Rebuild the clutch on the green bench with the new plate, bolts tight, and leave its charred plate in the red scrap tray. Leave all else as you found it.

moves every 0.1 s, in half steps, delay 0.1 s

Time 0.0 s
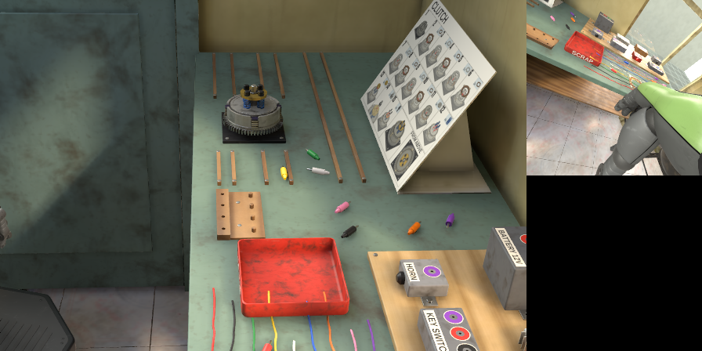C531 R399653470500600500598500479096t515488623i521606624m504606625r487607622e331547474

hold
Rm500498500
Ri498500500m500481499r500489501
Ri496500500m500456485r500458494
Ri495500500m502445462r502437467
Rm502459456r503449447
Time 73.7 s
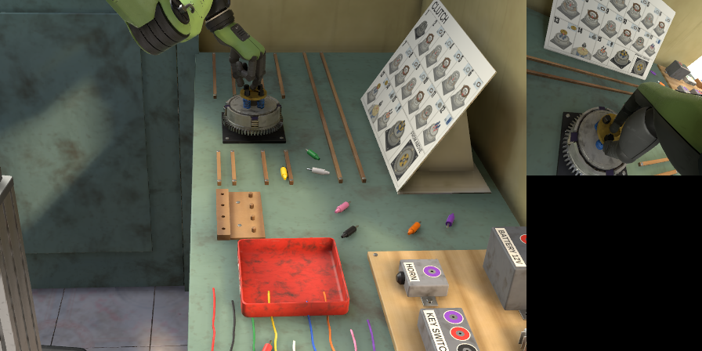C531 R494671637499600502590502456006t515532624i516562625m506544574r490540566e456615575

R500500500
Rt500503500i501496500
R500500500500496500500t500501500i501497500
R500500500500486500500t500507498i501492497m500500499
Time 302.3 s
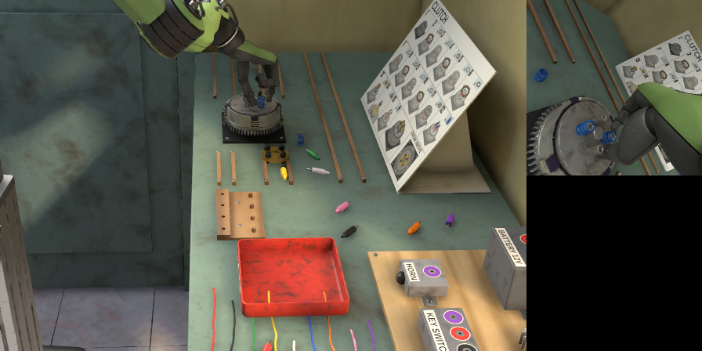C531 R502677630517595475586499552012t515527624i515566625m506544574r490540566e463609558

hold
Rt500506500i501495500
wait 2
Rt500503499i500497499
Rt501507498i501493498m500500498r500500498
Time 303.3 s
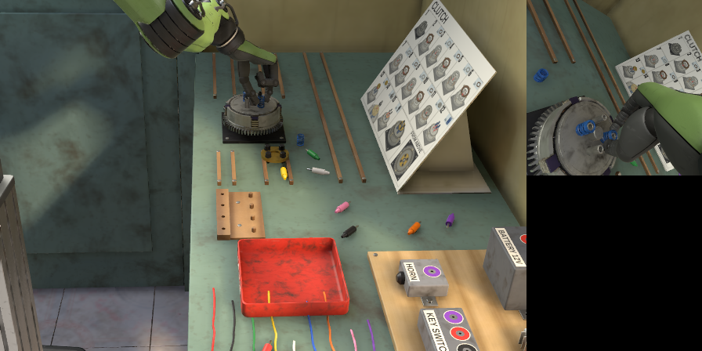C531 R502677630517595475586499552003t516534624i516561625m506544571r490540563e463609558

R500490500m500500497
R500480500501500497500m500500497r500500497
R500472500499500496500
R500466500499500496500m500500497r500501497
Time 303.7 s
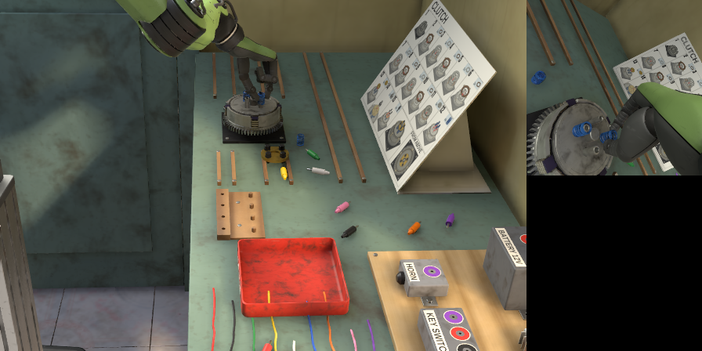C531 R502673630518595475586497552003t516534624i516560625m507544567r490540559e464607558

R503466501498502494500
R516474499498504494500t500509498m500500497
R538490495498506494500r500501499
R562508491497508495500
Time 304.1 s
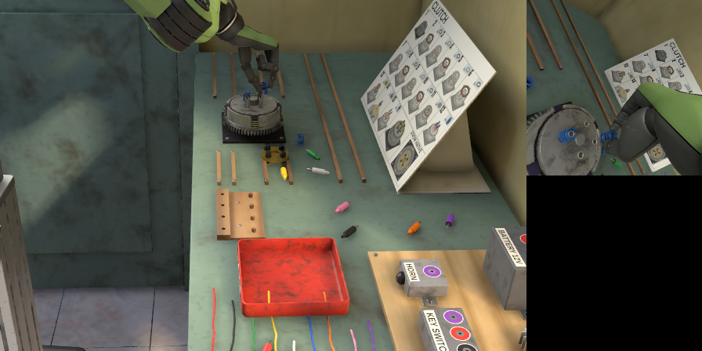C531 R504668630522594474586494550003t515534624i516560625m507544564r490541557e466606558

R580520489497510495500
R587538488498508497500m500501499r500501499
R580558489499506503500
R564572490502504506500
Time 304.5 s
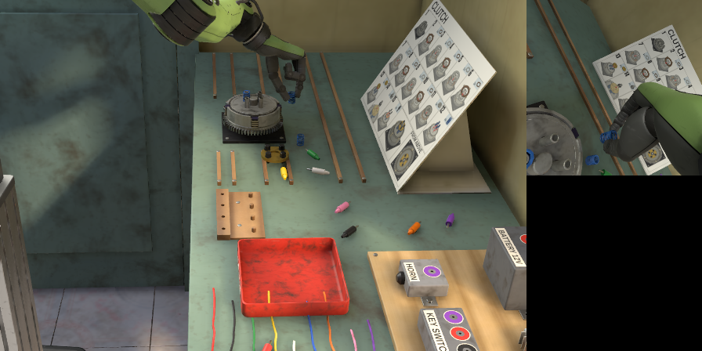C531 R522676628521593470589494544004t515534624i516561625m507545563r490543556e467606565

R545576491506500508500
R525566495506498508500
R509548496505498507500
R503530498
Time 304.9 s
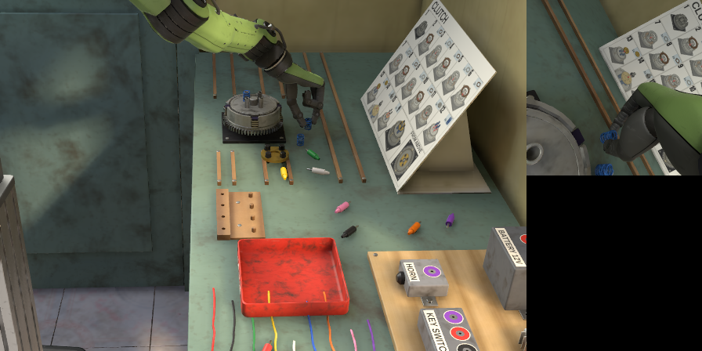C531 R529689627516595473590498544004t515534624i516561625m507545563r490543556e464608573

R501518497501498502500
R499508498
hold
hold
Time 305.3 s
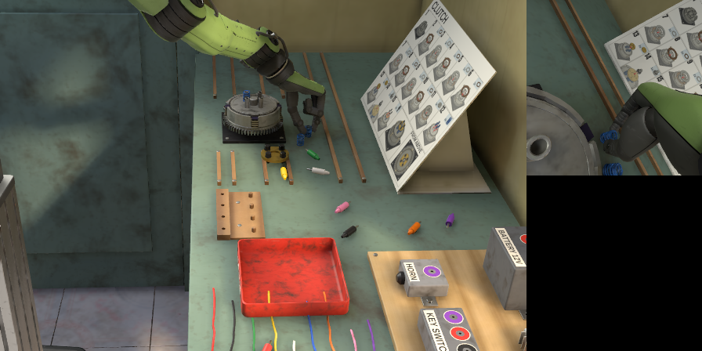C531 R529692626515595474589499545004t515534624i516561625m507545563r490543556e462609576

hold
Rt500505499i501495499
Rt501500500i500499500
Rt500498500i500501500
Rt500497500i500503500
Rt500497500i500504500
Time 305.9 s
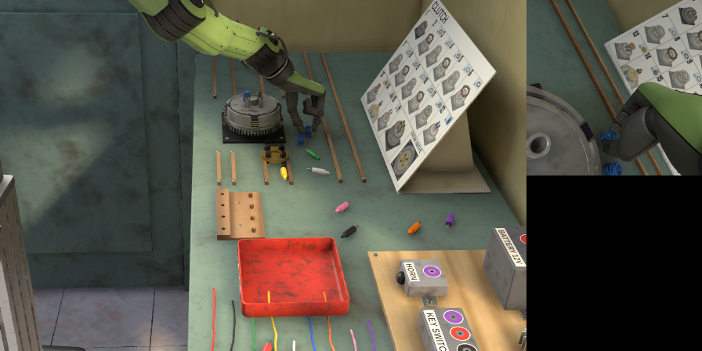C531 R529692626515595474589499545006t515532624i515562625m507545563r490543556e463609576

hold
Rt500497500m500498503r500498504
Rm500499506r500497506
Rr500498508
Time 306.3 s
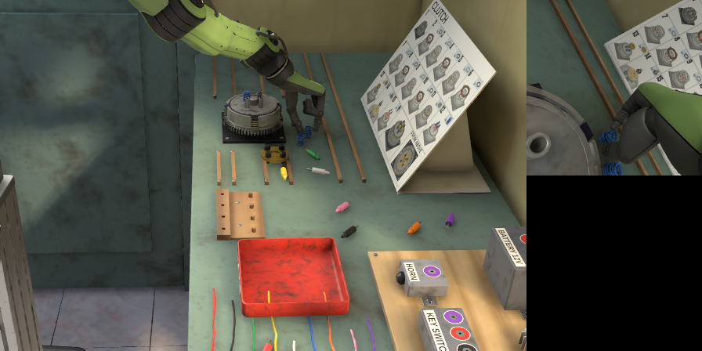C531 R529692626515595474589499545011t515529624i515565625m507544564r490541558e463609576

Rm500500504
R498496501r500500504
R498492501i500501500m500500502
R500482500501500497500m500500502
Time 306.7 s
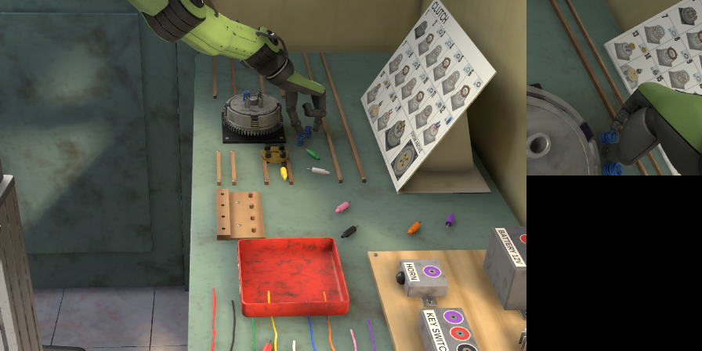C531 R529692626515595474589498545012t515528624i516566625m507544569r490540565e463609575

R500472500499502496500r500500501
R494462502498502494500m499500502
R486456505498504494500m499500502
R477446509498504494500m500500502
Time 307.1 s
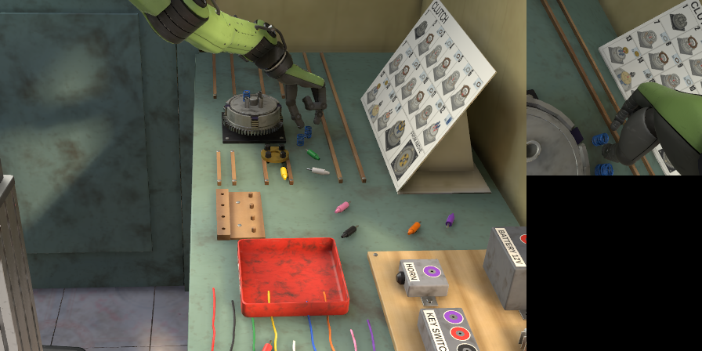C531 R528687627517595473590496544012t515528624i516567625m507544571r490540566e464608571

R460438513501502494500m500500502
R444440517504498495500m500500502
R429454520506494498500
R419470524508492504500
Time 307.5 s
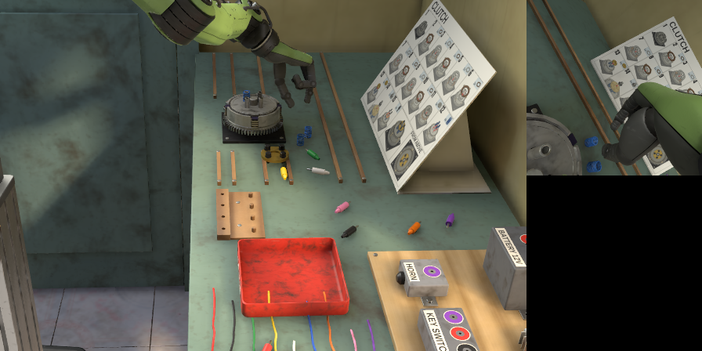C531 R521675629521594474590492543012t515528624i516567625m506543574r490540566e467605564

R410484528508490509500
R410496528510490510500
R418500525510490510500
R438506519508494509500
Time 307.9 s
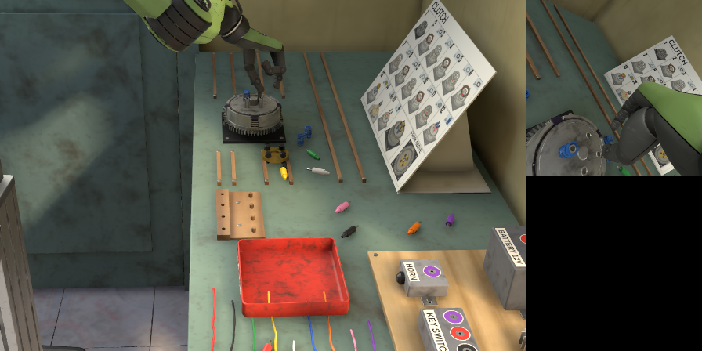C531 R504670634518596481587493548012t515528624i516567625m506543574r490540566e466607559

R460514513506496508500
R480522506505498507500
R492526503502498506500
R497526499
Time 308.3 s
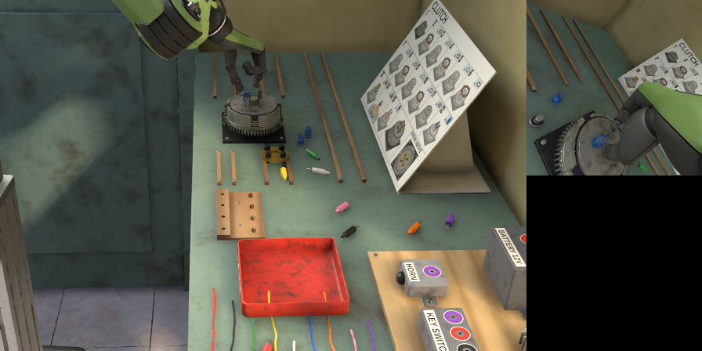C531 R494672637513598486586495551012t515528624i516567625m506543574r490540566e462609558

R500520500
R501512502501500502500
hold
hold
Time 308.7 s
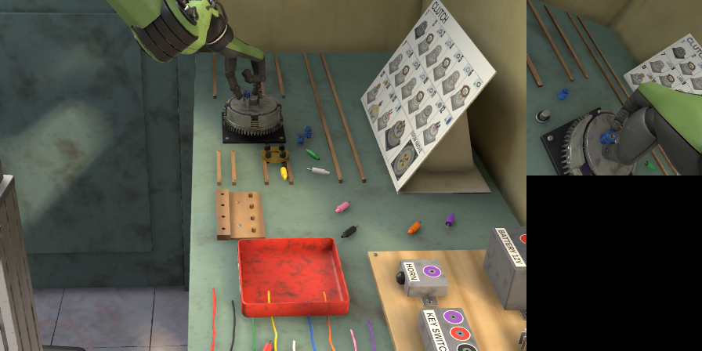C531 R494677637511598487586497552012t515528624i516567625m506543574r490540566e461611558

hold
Rt500505500i500495500
hold
Ri500495500
Ri500497499
